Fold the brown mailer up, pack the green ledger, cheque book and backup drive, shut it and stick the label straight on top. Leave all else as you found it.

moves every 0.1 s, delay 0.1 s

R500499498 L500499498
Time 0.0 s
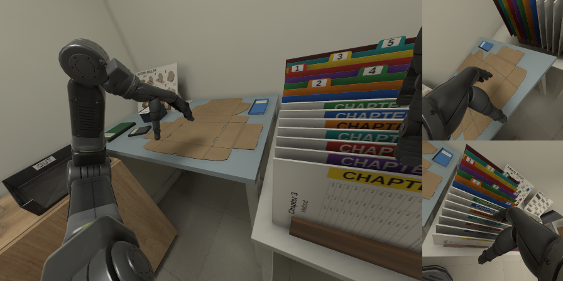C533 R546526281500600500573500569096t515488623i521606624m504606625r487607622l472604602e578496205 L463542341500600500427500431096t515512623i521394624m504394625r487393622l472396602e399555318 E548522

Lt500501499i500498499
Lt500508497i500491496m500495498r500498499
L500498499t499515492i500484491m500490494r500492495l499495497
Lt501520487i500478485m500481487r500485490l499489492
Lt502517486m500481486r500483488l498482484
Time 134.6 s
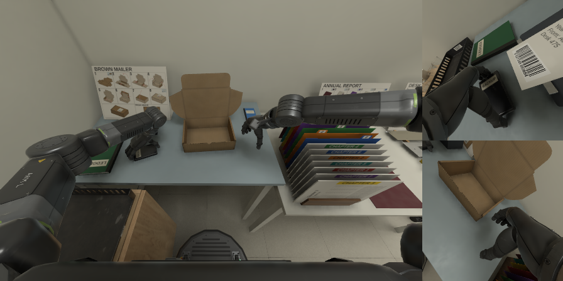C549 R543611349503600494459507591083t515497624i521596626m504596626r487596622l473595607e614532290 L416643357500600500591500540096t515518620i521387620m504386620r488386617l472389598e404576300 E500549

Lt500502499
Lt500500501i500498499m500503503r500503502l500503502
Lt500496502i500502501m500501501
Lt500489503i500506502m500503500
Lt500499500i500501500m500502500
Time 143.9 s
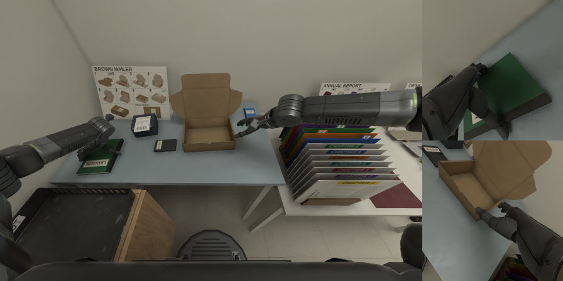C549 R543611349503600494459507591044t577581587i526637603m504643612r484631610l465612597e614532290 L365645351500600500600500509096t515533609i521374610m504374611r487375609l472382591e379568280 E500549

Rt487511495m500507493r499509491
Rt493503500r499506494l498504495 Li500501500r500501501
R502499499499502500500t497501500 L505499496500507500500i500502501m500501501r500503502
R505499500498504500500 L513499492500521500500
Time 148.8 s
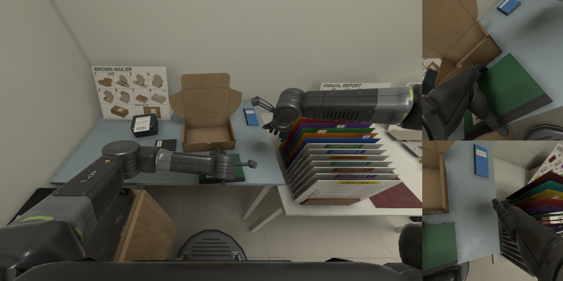C549 R557613343480594472554534577030t556604574i526644597m504653602r482645597l461619590e613533291 L512645332500600500507500400096t515531611i521376611m504376614r487377611l472384593e435588307 E500549

R492499496500505504500 Lt501495503i500502502r500503502
R484498494501510508500 L499500499t500498501i500501501m500501501r500501501
R481498493501512509500 L499495499t500500499i500500499m500499500r500499500
R481499492501511509500 L499489498t500501499i500499499m500499499r500499499l500499499
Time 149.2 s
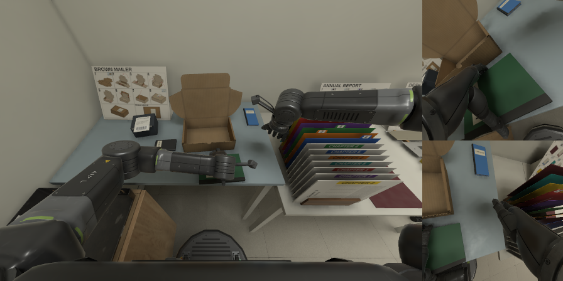C549 R553613342471592475559538572030t556604574i526644597m504653602r482645597l461619590e613534291 L512645332500600500507500400096t515532611i521375611m504376614r487376611l472384593e435588307 E500549

R481499492501512509500e500501500 L497478496500497499500t500502498i500498498m500498498r500498498l500498498
R482498493501512509500 L492469494499493499500t500503497i500496497m500497497r500497497l500497497
R483498494501512509500 L480464493497485499500t500504496m500495495r500494494l498493492
R484498493501512509500 L469463493494477499500i500497498l498494493e489484505
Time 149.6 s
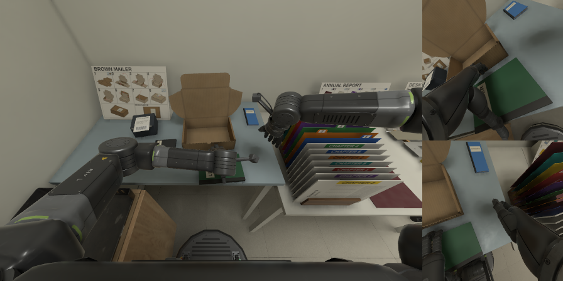C549 R545612339455588483565545561030t556604574i526644597m504653602r482645597l461619590e613534291 L510635331501600499515499401096t515534608i521373609m504373611r487374609l472382592e434585308 E500549

R484498493501511509500 L466465494493473497500e487470509
R484498494502511509500 L469467495494472495500i500499499l499496496e486465509
R485499494501512509500 L483478496495473489500m500499500e487471506
R486498493501512510500 L497489497497474483500l499496495e488479503
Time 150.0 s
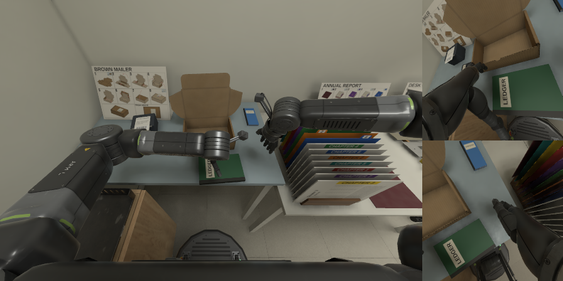C549 R538612337442581493568553551030t556604574i526644597m504653602r482645597l461619590e614536290 L498621328509599492550489414096t515536606i521370607m504370608r487370604l470377586e428576311 E500549

R486498493501512510500 L502494499498474479500e486490499
R486498493501511509500 L502494500498474478500e483502495
R486500494501510508500 L498494501498475478500
R486502494501509507500 L495494502499475478500
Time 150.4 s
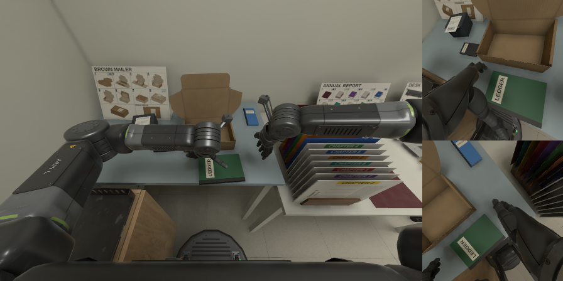C549 R532612335431573505568561540030t556604574i526644597m504653602r482645597l461619590e615538290 L500618328540591499572467439096t515536606i521370607m504369608r487370604l469375583e422571310 E500549

R486505495501508506500 L492494502499475478500
R487507495501507505500 L489494501499475478500e476524481
R488507495501506504500 L487494501499476479500
R489507495500505504500 L486495500499478481500e481530476
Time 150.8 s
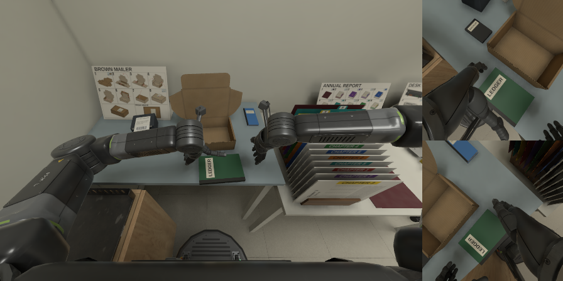C549 R527614334427567514567567533030t556604574i526644597m504653602r482645597l461619590e614541291 L497616330564575517575443467096t515536606i521370607m504369608r487370604l469375583e412580304 E500549

R492505497500504503500 L489496500499484487500e490530479
L495499500500493494500e497518488
L499499500e500505497
hold
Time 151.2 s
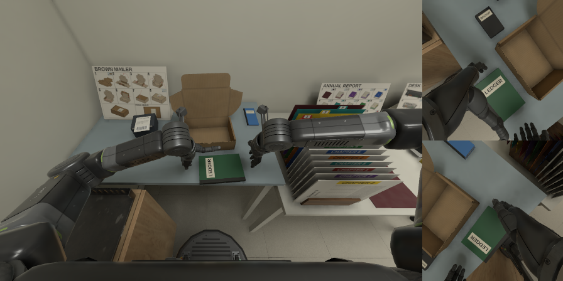C549 R525616334425564517566569530030t556604574i526644597m504653602r482645597l461619590e613544293 L494614331571564529570431481096t515536606i521370607m504369608r487370604l469375583e408590296 E500549

hold
hold
hold
L498499498
hold
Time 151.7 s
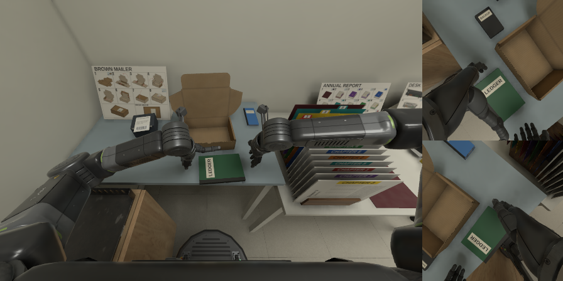C549 R525616334425564517566569530030t556604574i526644597m504653602r482645597l461619590e613544293 L494614331571564529570431481096t515536606i521370607m504369608r487370604l469375583e407590296 E500549

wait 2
Lt502499501
Lt522487508i501497498m500498500r500499500
Lt553455509i503492495m500491500r499496499l499500501
Lt565421494i504489493m501486499r498492498l496501501
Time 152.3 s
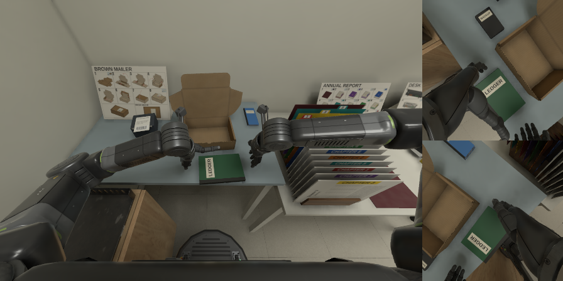C549 R525616334425564517566569530030t556604574i526644597m504653602r482645597l461619590e613544293 L494614331571564529570431481096t520534608i522370607m504369608r487369604l469375583e407590296 E500549

Lt543399471i504490492m501483495r496489495l493502502
Lt496401459m501487494r497493497l492501501
Lt475434470m500493496r498497498l494501500
Lt472467485r499497498
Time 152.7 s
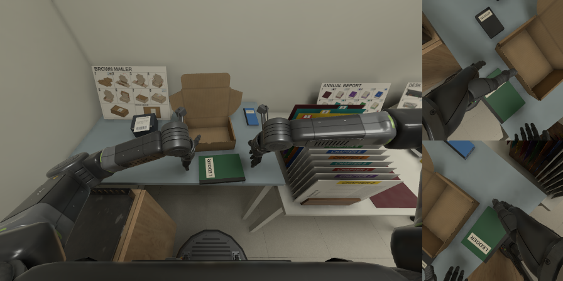C549 R525616334425564517566569530030t556604574i526644597m504653602r482645597l461619590e613544293 L494614331571564529570431481061t585429588i526358598m505349604r483358600l463378587e407590296 E500549

Lt485491499l499500499
R497502498 L502502499t492497500
R491512498 L511511500t496499501r500499499l500499499
R487521498500499500500e491522510 L519520500t498499500r500499498e519516499
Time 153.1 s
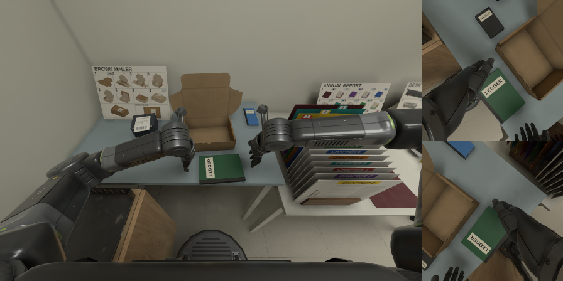C549 R524616333425564517566569530030t556604574i526644597m504653602r482645597l461619590e612544294 L494614331571564529570431480030t557397575i526357597m504347602r483355597l460378586e407590296 E500549

R488523498e492526508 L521523500500499500500e521519498
R490519498e494524505 L519521500e519518497
R492512498e496519503 L513518500r500499498e514518493
R493507498e497516502 L508514499t501500500e511518491
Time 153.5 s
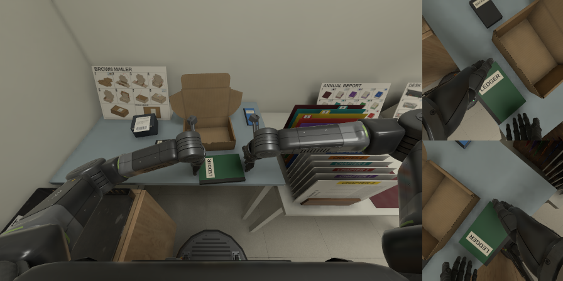C549 R520624333425564516566569531030t556604574i526644597m504653602r482645597l461619590e609553297 L501623331571564529570431481029t556396575i526357597m504347602r483356599l460377585e415597295 E500549

R492503498e497512502 L506507499
R492500498e496511502 L507501500t501500500r499498498
R492499499e497509502 L509499500t499500500
R492499499e497508502 L510499500r499499498
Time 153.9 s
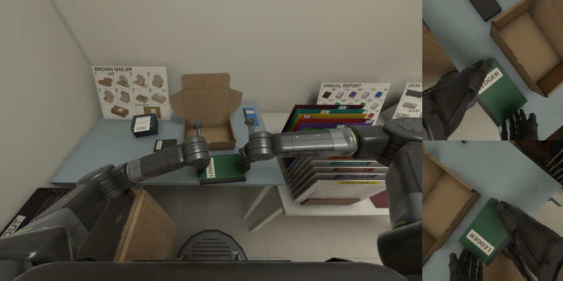C549 R517627333425565516566569531030t556604574i526644597m504654601r482647595l461619590e608559298 L506628332570565529571432481030t557397575i526357597m504347602r483355598l460377585e419602294 E500549

R494498499501500501500r500497504 Lt499500500
Rm500497503r500496505 Lr499501501
Rm501496505 Lr500502502
Rm501495506r500493508 Lm500503503r500503503
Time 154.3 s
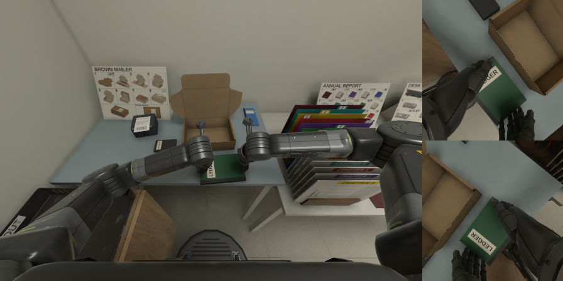C549 R516628333426565517567568531031t556604574i526644597m504656598r482649592l461619590e606561298 L507628332570565530571432481031t555396575i526357597m504345600r482352593l460377585e421602295 E500549

R496496498r500494507 L503496499m500503504r500504503
R495489498m501494506r500493508e501502499 L503489499r500504503
R495480498m501494506r500493508e502502498 L503479499r500504503
R495472498m501494507e504496498 L503471499m501504505r500504503
R495465498m501495506r500493508e504488499 L503465498r500503502
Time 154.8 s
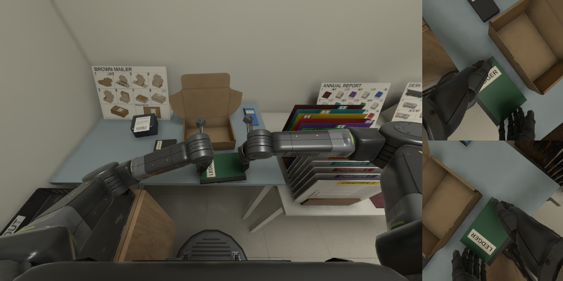C549 R516624333426565517567568531030t556604574i526644597m504655600r482648593l461619590e607561298 L507624332569566530572433482031t555396575i526357597m504345600r482352593l460377585e422600296 E500549

R495461498r500493509e503481500 L503462498r500503502
R494463501m501494507r500492509 L503462502m501505505r500503501
R491470510r500491510 L500469512r500502501
R488477522m501494507 L496477523m501506506r500501499
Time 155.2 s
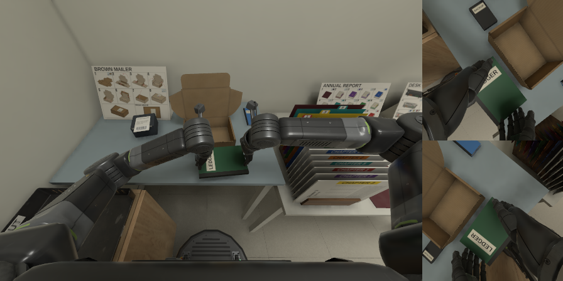C549 R516610333426565517567568531030t556604574i526644597m504655600r482648594l461619590e608555298 L507610332569566530572433482031t555396575i526357597m504344600r482351593l460377585e424595301 E500549

R484485532m501494506r501491510 L492486533r500503501
R482491539r501491510 L489491539m501506508r500504503
R482493541r501491510 L488493541m501506508r500505505
R482494540r501491509l500503497e476497515 L489493540m501508509r500505507e495487505
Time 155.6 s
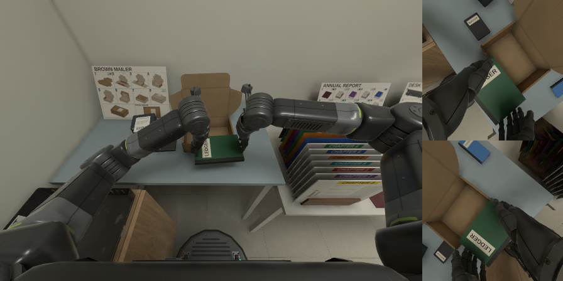C549 R512604346426565517567568530029t556604574i526644597m504652603r482645597l461619590e602552302 L503604345569566529572433482032t555396575i526357597m504343597r482351589l460377585e423590303 E500549

R483496538 L491496538m501509511r500505508e497488505
R483497537r501492508l500500499 L491498537m501510512r500506508
R482499536l500500499 L492499537m501511512r500506508
R482499537l499501498 L492499538m501512513r500506508
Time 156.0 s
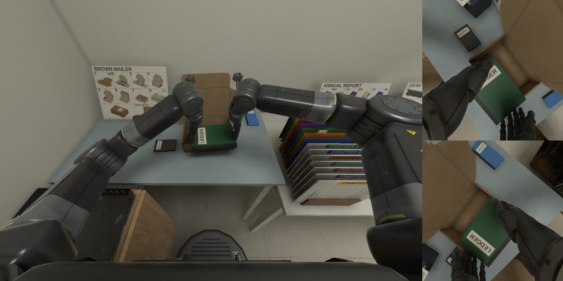C549 R507603362426566517567568530029t556604574i526644597m505652603r482645598l461621587e593552307 L498604361569566529572433482031t555396575i526357597m504343598r482352591l460377585e422585305 E500549

R482500536m501496504 L492499537r500506508
R483499531m500496504 L494499532m500511511r500506508
R487498517l500501499 L499498518
Rm500496505 Lm500511511r500506508
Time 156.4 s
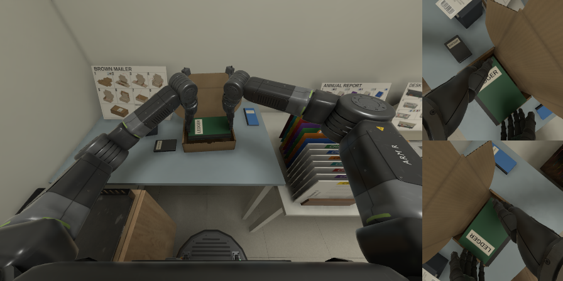C549 R502604378426566517567568530029t556604574i526644597m505652603r482645597l460622586e581554312 L492605377569566529572433482030t555396575i526357597m505346601r482353594l460377585e424582307 E500549

Lr500506508
Rm500496505r501490509 Lr500508509
hold
Rr501490510 Lr501508509
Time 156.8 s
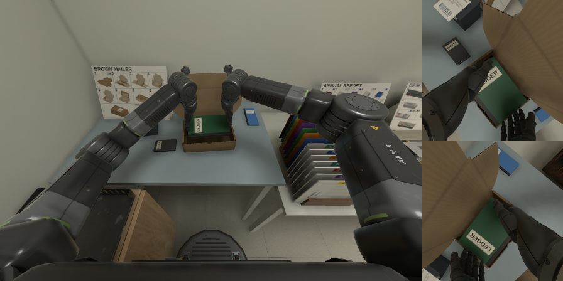C549 R501604379427566517567567531030t556604574i526644597m505653602r482646596l460623585e580554312 L492605378569566530572433482030t555396575i526357597m505347602r482353596l460377585e424581307 E500549

Rm500496505 Lr501507507
Lm500509508
Rr501489511 Lr501508508
R494499498m500494507 L506498498m500508508
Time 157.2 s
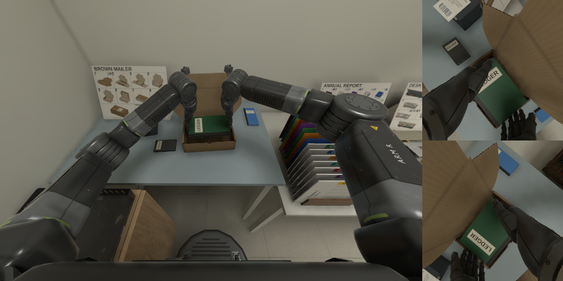C549 R501605379427566517567567531030t556604574i526644597m504654601r482646595l460623585e580554312 L492605378569566530572433482029t555396575i526357597m504348603r482355597l460377585e424581307 E500549

R493506498500500503500m500493507r501488512 L506505499
R493514498m501492508e496506501 L506513499
R492519498r501488512 L506518499m500508507
R492520498m501497503 L506521499501501497500m500507507
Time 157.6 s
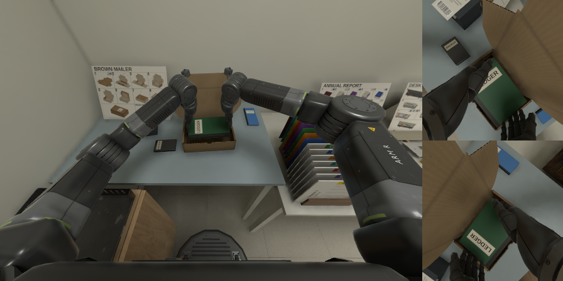C549 R502608380427566518568567530029t556604574i526644597m504653603r482645597l460623585e580555312 L492608379569566530572433482029t555396575i526357597m504348603r482355597l460377585e424583306 E500549

R492523497 L506523498e499511495
R492524497 L506524498m500508508e500510496
R493523498m500497503 L506522498m500507507
R493520497 L507520498
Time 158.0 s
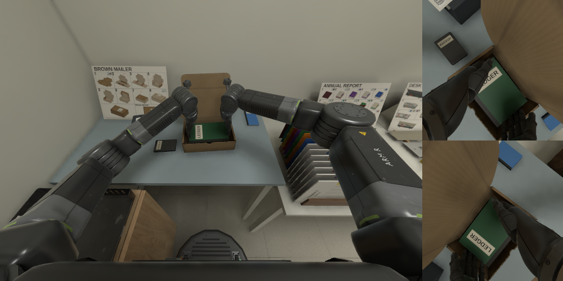C549 R501618380427566517568567530030t556604574i526644597m505653602r482645597l460623585e579560312 L491618379569566530572433481029t555396575i526357597m504348603r482355597l460377585e423587304 E500549

R493516497r501488512 L507516498r501508509
R494512498m500497503 L506511499m500506507
R496505498m500497503 L504505498r501509509
R499500498 L501500498m500506506
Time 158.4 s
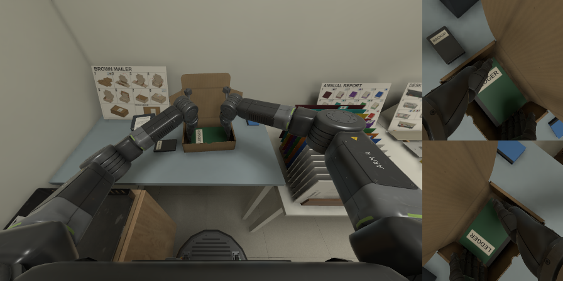C549 R501626379427566517567567530029t556604574i526644597m504653602r482645597l460623585e578564312 L491627379569566530572433481029t555396575i526357597m504347603r482354597l460377585e424590302 E500549

R501498498 L499500498r500508508
R501496499 L499497499500501497500m499505505
R500487499m500501499 L500487499m499503503
R499476499m500503497e503488501 L501476499m499502502r500504504
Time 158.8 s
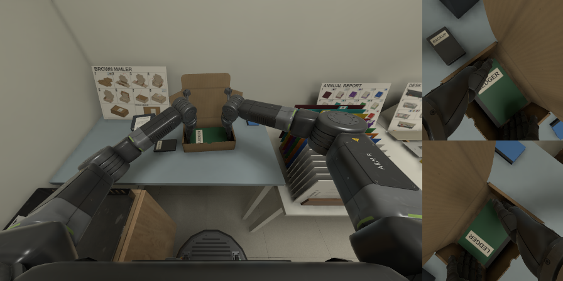C549 R503627380426565517567568530028t556604574i526644597m504650605r483642601l460623585e579565312 L490627379569566529572433481028t555396575i526357597m505351606r483358601l460377585e422591302 E500549

R498465499e502481502 L502465498
R498459498m500502498 L502459498m500501501r500503503
R498454498r501494506 L502454499m500498498r500503503
R499456499r500502498 L501457499m500495495r500498498
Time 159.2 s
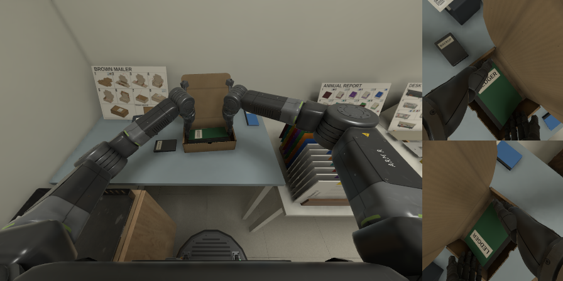C549 R503615379425564517566569530029t556604574i526644597m504653602r483637606l460623585e581559312 L490615378570565529571432481027t555396575i526357597m504352608r482360602l460377585e422586304 E500549

R500473499500500500500r500509491 L500473499m500495495r500495495
R500489500r499509491 Lr500495495
R500499499r500506493 L500499499
hold
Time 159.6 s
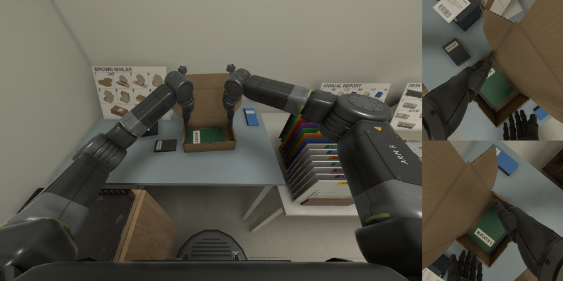C549 R503604380425564517566569530030t556604574i526644597m504653602r483642600l460623585e581554312 L490604378571564529570432481030t555396575i526357597m504347602r482356599l460377585e422582307 E500549

R502497494 L499497495e496498500
R508491477e519493493 L496492481e487500496
R515485464501497499500e530489488 L492488468501501501500e480502492
R520486471504487495500e528490488 L487488465502506503500
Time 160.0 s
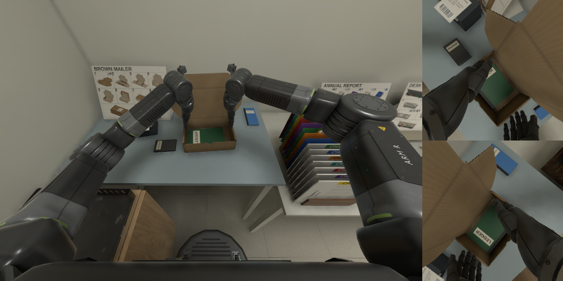C549 R504602376425564517566569530030t556604574i526644597m504653602r483644597l460623585e585552310 L489602375571564529570431481030t555396575i526357597m504346602r482355598l460377585e420581305 E500549

R520491487506477492500e519494491 L482492471503512505500
R519495500507470489500 L477496478504516507500
R518496505508468488500 L474497481505519509500
R518496505509467488500 L474497482506521510500
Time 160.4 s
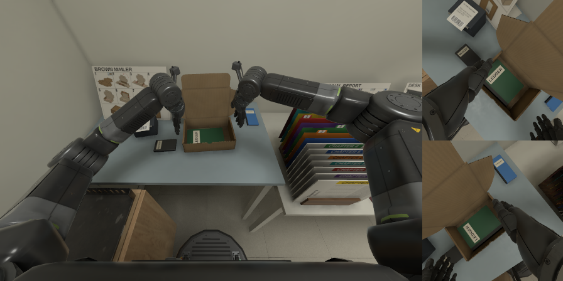C549 R512598369429571502560559554030t556604574i526644597m504653602r483644597l460623585e594549307 L482599364570568522571437467030t555396575i526357597m504347602r482355598l460377585e409581302 E500549

R518495503509467488500 L474497482506522510500
R518495502509467488500 L474498481506522510500
R517495502509468488500e505496497 L474498482506522510500
R518496502509467488500e504495497 L474498482506522510500
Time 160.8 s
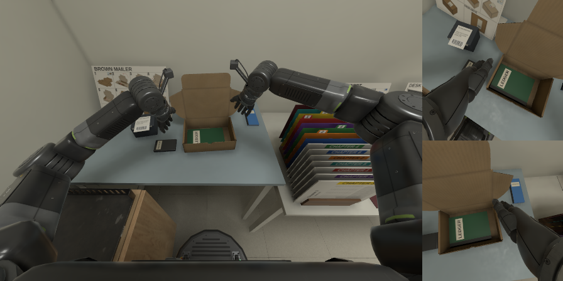C549 R520598370447583481536542584030t556604574i526644597m504653602r483644597l460623585e597548305 L471599355564576508565452441030t555396575i526357597m504346602r482355598l460377585e397579294 E500549

R517496502509468488500e504495497 L475497482506521510500
R517497501509467488500 L475498482506522510500
R517496500509467488500 L475498481506522511500
R517496500509467488500 L475497481506522511500
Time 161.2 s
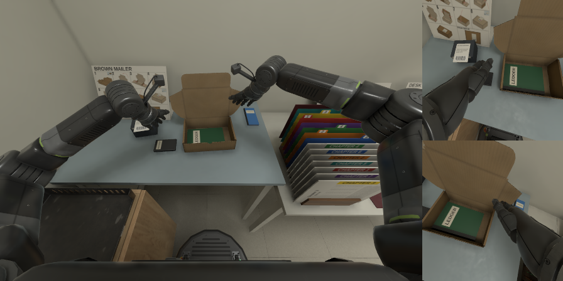C549 R529596371474593474497527596030t556604574i526644597m504653602r483644597l460623585e599546304 L460598348552585496548466419030t555396575i526357597m504346602r482355598l460377585e386575285 E500549

R517497499509468488500 L475497481506521510500
R518497499509467488500 L475498482506522510500e476484471
R522497501508470490500 L476498481506522510500e479485471
R538499509504477493500 L475497481506521510500
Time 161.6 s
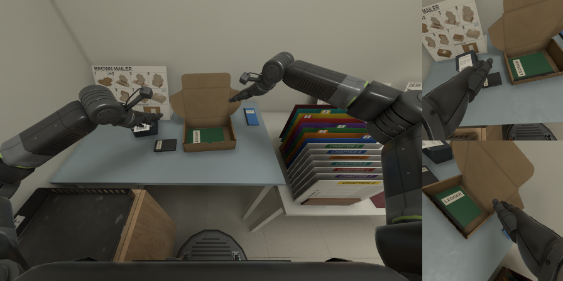C549 R537596372502598480456518588030t556604574i526644597m504653602r483644597l460623585e601547303 L449598340536593490524480405030t555396575i526357597m504347602r482355598l460377585e376570274 E500549

R555502515500484496500 L476498480506521510500
R563503519499487498500e508505494 L476498481506522510500
R560503518499489499500e503502498 L478498482506520509500
R536500510499493500500 L487499489504512506500
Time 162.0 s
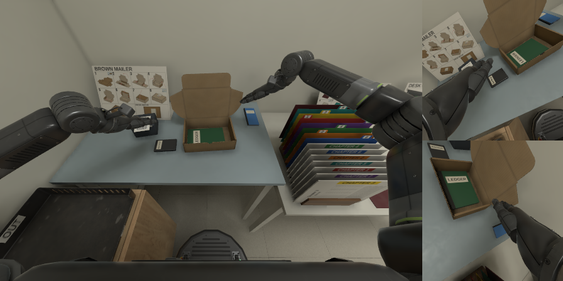C549 R557597378513598485435520573030t556604574i526644597m504653602r483644597l460623585e605549301 L437598332519598490495491401030t555396575i526357597m504346602r482355598l460377585e369564261 E500549

R512499502 L496499495
L499499499
hold
hold
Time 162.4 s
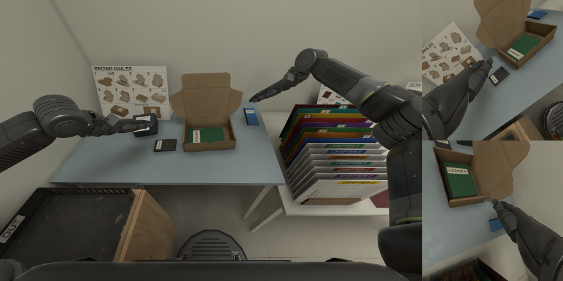C549 R566597381514598485431521569030t556604574i526644597m504653602r483644597l460623585e605549301 L433598330512599492485494401030t555396575i526357597m504347602r482355598l460377585e366562256 E500549

hold
L502499499
R502498499 L502499499
hold
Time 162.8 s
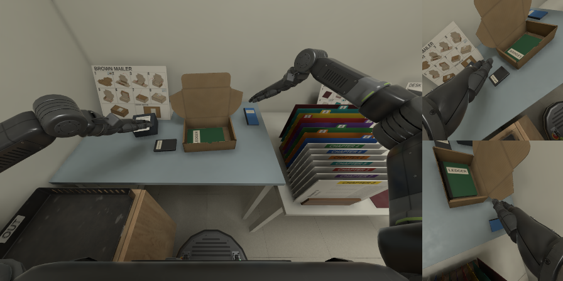C549 R566597381514598485431521569030t556604574i526644597m504653602r483644597l460623585e605549301 L434598330513599492485493401030t555396575i526357597m504346602r482355598l460377585e367562256 E500549

hold
hold
R500499498t504498501i500498502
Rt520479513i498489511m500492507r500498503l500499501
Rt520449532i496476520m500477517r501490510l502496505
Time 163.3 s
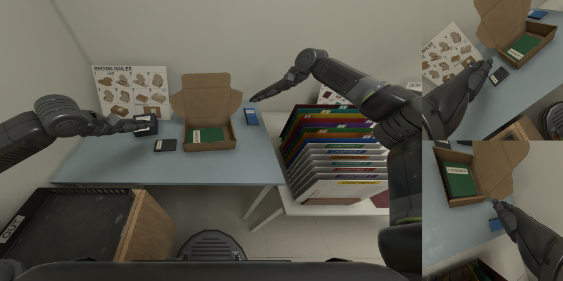C549 R567596381514598485431521569030t556603575i526643598m504653602r483644597l460623585e605549301 L434598330513599491485493401030t555396575i526357597m504346602r482355598l460377585e367562256 E500549

Rt496422545i495468522m500467518r503477519l505494508
Rt452409539i497477515m500468514r504468520l509487513
Rt442429519i498486507m499478508l509487512
Ri499493503m500486504r502485506l506491507
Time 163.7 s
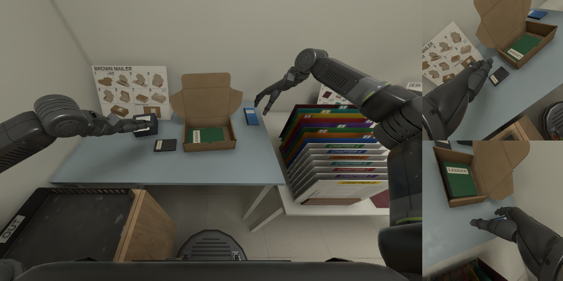C549 R567596380514598485431521569073t561529620i522613621m504621621r485623615l465616593e605549300 L434598330513599491485493401030t555396575i526357597m504346602r482355598l460377585e367562256 E500549

Rt481483497m500492502r501494502l503495504
Rt493494498i500498501l502497502
Rl502497502
Rr500499500
